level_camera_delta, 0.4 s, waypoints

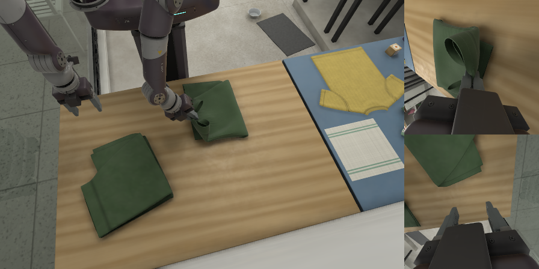R -386 657 426, 0 100 0, -97 -1 -24, 65. L -39 774 464, 49 86 12, -84 51 -20, 8. Base. Camera 841, -1 89 45, 100 1 0

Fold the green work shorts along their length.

R500500500 L487516497500500497497 B500500500
